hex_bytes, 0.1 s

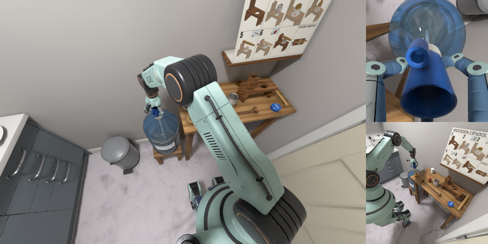R -165 668 476, -1 100 0, -68 0 73, 51, tips 0 -32 146, 29 18 146, -29 18 146. Base. Camera 685, 0 86 51, 100 0 0

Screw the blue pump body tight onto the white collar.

8008008007F47E9A9CBE5800800800800800800800800800800800800
